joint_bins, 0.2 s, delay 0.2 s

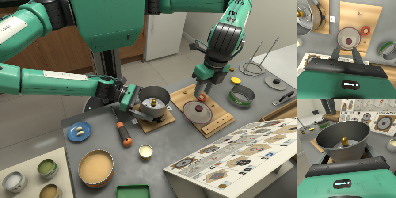R joints 93 38 -121 124 -24 -38 -68, 559 1 51, 63 73 -25, 76 -65 0, 105. L joints 104 34 -98 91 102 -89 56, 629 162 133, 0 0 -100, 0 100 0, 40. Torso joints 541. Base. Camera 906 -230 550, -58 35 -74, 46 89 6

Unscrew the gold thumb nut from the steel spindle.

128 128 128 128 128 128 128 221 127 116 133 133 129 127 125 78 128 128 128 128
